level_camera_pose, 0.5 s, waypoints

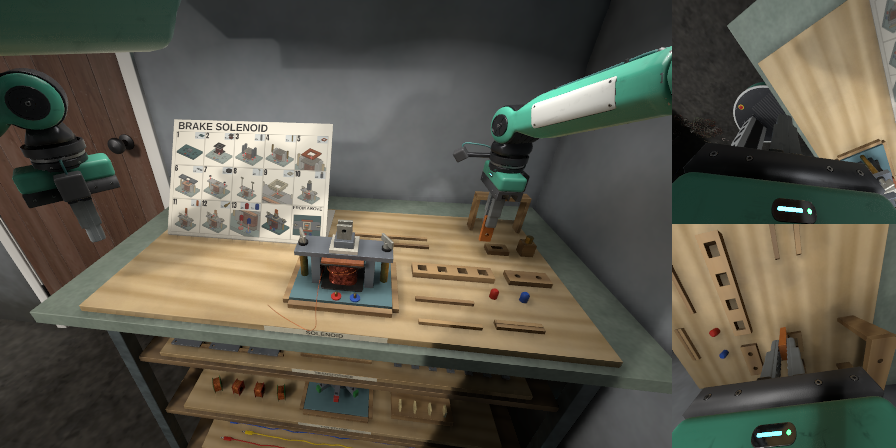R 345 337 595, 0 100 0, 12 0 99, 10. L -400 270 432, 0 100 1, 75 -1 66, 0. Base. Camera 448, 0 50 86, 100 0 0
R586584399500600500512500599010 L400567358500600501575499566000 B500500500

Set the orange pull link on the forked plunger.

R542567385500600500512500599000
